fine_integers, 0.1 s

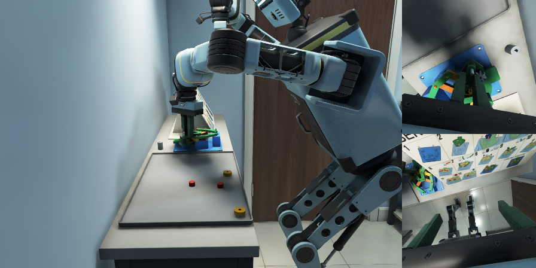R 398 -170 1145, 0 0 -100, 0 -100 0, 110. L 518 80 877, 1 -1 -100, 79 -61 1, 14. Base. Camera 406 1185 1181, 6 -96 -27, -100 -5 -3
39754,-16955,114541,-31414,-1,1,11000,51772,7962,87749,28106,13823,55,1396,0,0,0

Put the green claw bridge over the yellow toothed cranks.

39756,-16954,114535,-31415,-5,1,11000,51777,7963,87755,28099,13825,47,13,1,-11,-4
